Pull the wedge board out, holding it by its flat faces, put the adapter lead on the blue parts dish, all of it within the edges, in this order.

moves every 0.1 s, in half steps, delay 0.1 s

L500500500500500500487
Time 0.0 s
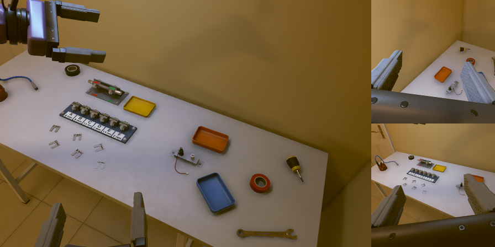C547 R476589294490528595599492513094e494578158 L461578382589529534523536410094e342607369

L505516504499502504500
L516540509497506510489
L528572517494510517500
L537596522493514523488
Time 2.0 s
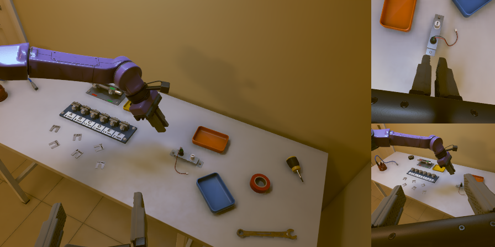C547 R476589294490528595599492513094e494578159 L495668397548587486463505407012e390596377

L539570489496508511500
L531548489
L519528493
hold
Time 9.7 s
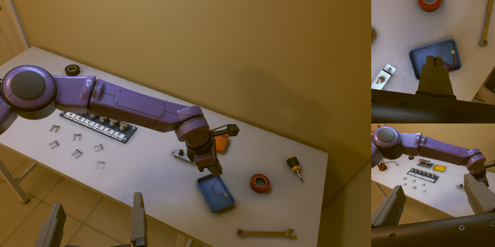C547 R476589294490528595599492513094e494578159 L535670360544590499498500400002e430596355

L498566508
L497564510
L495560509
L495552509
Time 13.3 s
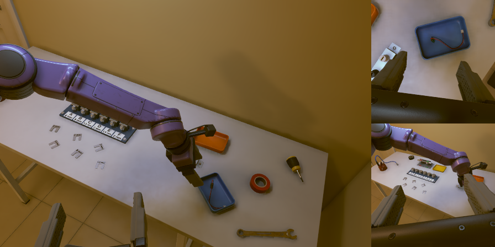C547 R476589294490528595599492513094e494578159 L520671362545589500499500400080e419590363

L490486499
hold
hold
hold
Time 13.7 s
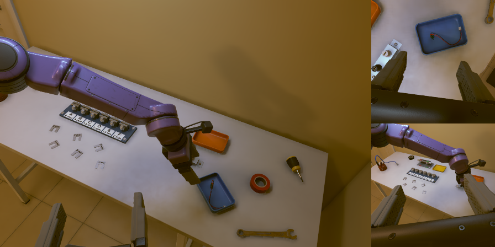C547 R476589294490528595599492513094e494578159 L518668362544590500498500400080e417587364

hold
hold
hold
hold
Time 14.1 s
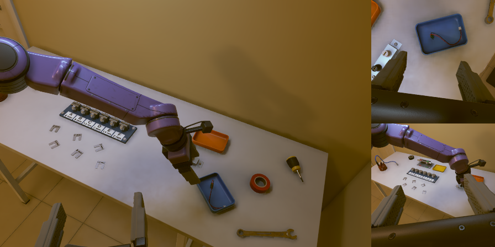C547 R476589294490528595599492513094e494578159 L518669362544590499498500400080e417587364

hold
hold
hold
hold
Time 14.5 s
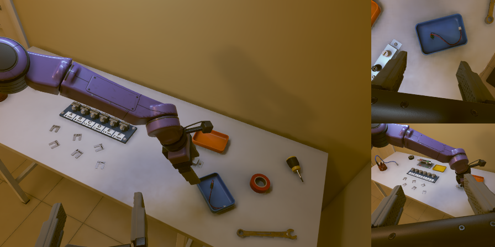C547 R476589294490528595599492513094e494578159 L518669362544590499498500400080e417587364

done
